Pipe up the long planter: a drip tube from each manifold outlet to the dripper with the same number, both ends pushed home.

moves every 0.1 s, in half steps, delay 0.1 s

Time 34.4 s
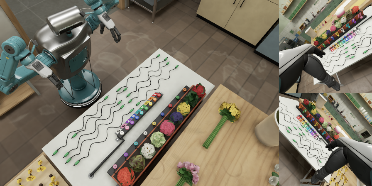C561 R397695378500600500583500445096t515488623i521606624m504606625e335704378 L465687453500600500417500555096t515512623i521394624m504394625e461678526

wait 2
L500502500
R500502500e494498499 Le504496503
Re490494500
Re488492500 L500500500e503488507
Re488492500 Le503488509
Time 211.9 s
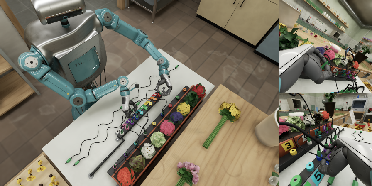C561 R505761362558576471456500410010t518529606i518565608m506543574e421733374 L541730381441526423421502561001t519466606i519443607m506455563e512725494

hold
hold
hold
R500502500t500504500i501495500
R500504500e503496496
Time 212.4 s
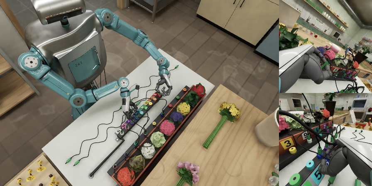C561 R505763362558576472456500410010t518529606i518565608m506543574e422732373 L541730381441526423421502561001t519466606i519443607m506455563e512725494

Ri501495500e503496494
Rt500502500i500495500
Rt500502500i500495500
Rt500502500i500495500
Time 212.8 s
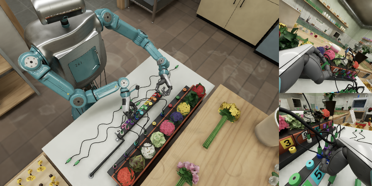C561 R505764362558576472456500410003t518533606i519559608m506543574e422732373 L541730380441526423421501561001t519466606i519443607m506455563e512725494

Rt500503500i501495500
R502500502t500503500i501495500
R507500509t500503500i501495499
R512498514t500503499i501494498e515488506
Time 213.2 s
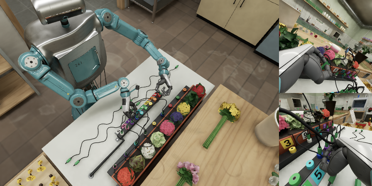C561 R505764362558576472456500410000t518536607i519554609m506543574e422732373 L541730380441526423421502561001t519466606i519443607m506455563e512725494

R515498519t500504499i500498498e519484505
R515498523t500505499i500498498e519484507
R514496524t500506499e519484511
R514496526t500505499i500496497e518484513
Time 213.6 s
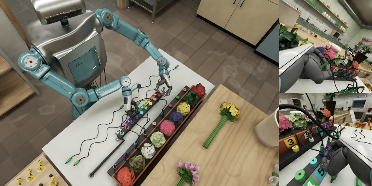C561 R508763364558576471456500410000t518538607i519556610m506543575e425729374 L541730380441526423421501561001t519466606i519443607m506455563e512725494

R515498521t500500499e518484513
R514498516t501506496i501491495m500500498e517486511
R509498509t502512492i503486491m500500497
Rt503517489i504483488m500500497
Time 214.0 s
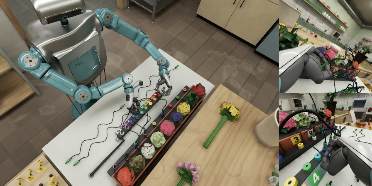C561 R511763369558576472456500410000t517540606i519554609m506544574e429726377 L541730381441526423421501561001t519466606i519443607m506455563e512725494

Rm500500497
Rm500500497
hold
Rt501509494i502491493m500499499
Rt500497500i500503498m500499501
Rt500489502i499512500m500500502
Rt500487503i498513500m500500502
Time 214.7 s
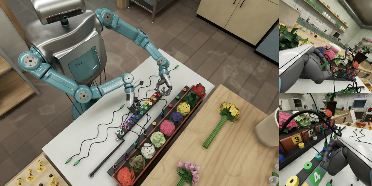C561 R512763369558576472456500410000t518540605i519553608m506544572e429725377 L541730381441526423421502561001t519466606i519443607m506455563e512725494

Rt500487502i498511500m500500502
Rt500495500i499504500m500499502
Rt500499499
Rt500502499i500499500
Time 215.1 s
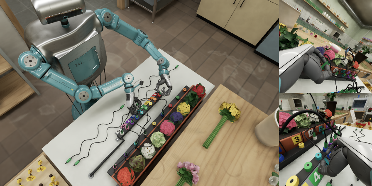C561 R512763369558576472456500410014t518527607i517567607m506544574e429725377 L541730381441526423421502561001t519466606i519443607m506455563e512725494

R494496497
R488490496e497498481
R478482499e494496471
R469474503m500500499e486506474
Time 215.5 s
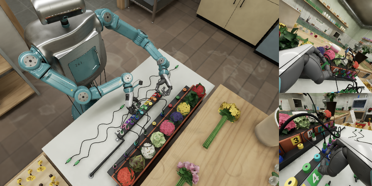C561 R510761369558576472456500410011t518528606i517566607m506543575e429725375 L541730381441526423421502561001t519466606i519443607m506455563e512725494

R460466508 Lt499485491
R454458511e464540509 L498500500
R446448498500500500500e439574551 L485502492
R435442478m500501500e429578566 L467506481
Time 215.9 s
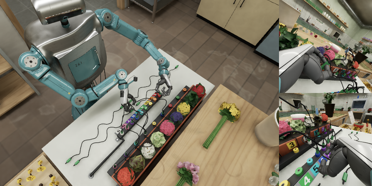C561 R501753370558576473457501410011t518529606i517566607m506543574e424729372 L541730380442526423421502561001t518466606i518443608m506455563e512725494

R430440453498500502500e438554537 L442512467498500502500
R439440436498494502500e454530499 L426516456
R471456415496484501500e466506444 L417520449498500502500
R501474399496474501500e469488410 L415520448498500502500t502483491i504516490
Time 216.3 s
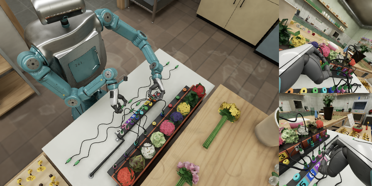C561 R488740360559577475460501408011t518529606i517566607m506544574e411741379 L528733373441524423421502561001t518466606i518443608m506455563e511727492

R510484394497468504500e463480401 L428536454
R503486399497464504500e451482409 L447552463
R492486410497462504500e442488428 L471562475500500502500
R478486420498462502500e434494443 L494564487
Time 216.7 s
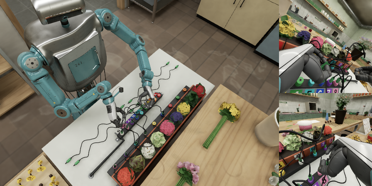C561 R489737339561578488484497401011t518529606i517566607m506544574e403738360 L514741364441523423421502561001t518465606i518443608m506455563e507731487

R463486436496462501500 L505558493
R449488450495462503500 L505548495
R435486462497462504500 L502528498
R423486472498462502500 L500512500
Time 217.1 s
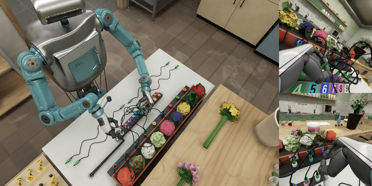C561 R480734326561579503512495401011t518529606i517566607m506544574e388736348 L514753362441522423421501561001t518465606i518443608m506455563e502736482

R412486482498462502500
R402488493497464504500e367456469
R398488504499466504500 Le506496503
R401490513500470502500
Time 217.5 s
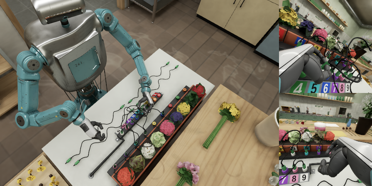C561 R461731324556581517538493408011t518529606i517566607m506544574e362730340 L514753362441523423421501561001t518465606i518443608m506455563e500737482

R410492517500474502500
R423492516500478502500
R452494511500486502500 L502500500
hold
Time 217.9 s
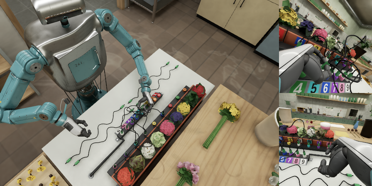C561 R442729327551582527554493416011t518529606i517566607m506544574e336716340 L514753362441523423421501561001t518465606i518443608m506455563e501737482

hold
hold
hold
hold
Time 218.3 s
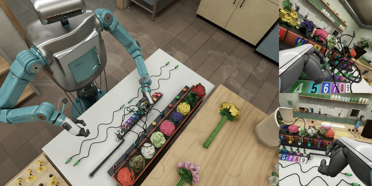C561 R442729328551582527555493417011t518529606i517566607m506544574e334714340 L515753362441523423421501561001t518465606i518443608m506455563e501737482

hold
hold
hold
hold
